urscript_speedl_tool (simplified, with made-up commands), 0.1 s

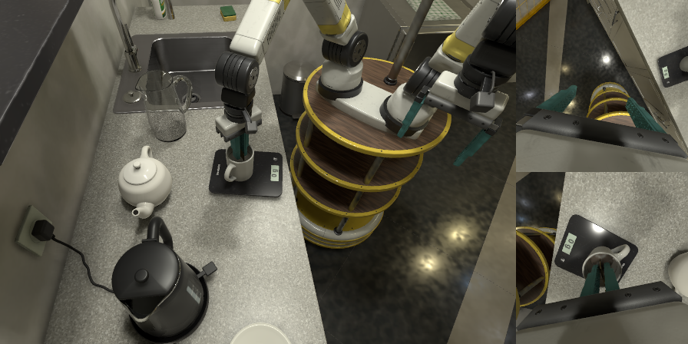R -33 643 541, 0 100 0, -80 0 -60, 12. L 375 454 414, 0 100 0, -78 0 63, 110. Camera 757, 2 81 59, 100 -3 0

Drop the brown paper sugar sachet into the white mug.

right: speedl(in_tool([0.003, 0.000, 0.004, 0.00, 0.00, 0.00]), a=5)
right: rq_move(193)
left: speedl(in_tool([0.000, 0.000, 0.000, 0.00, 0.00, 0.00]), a=5)
left: rq_move(0)
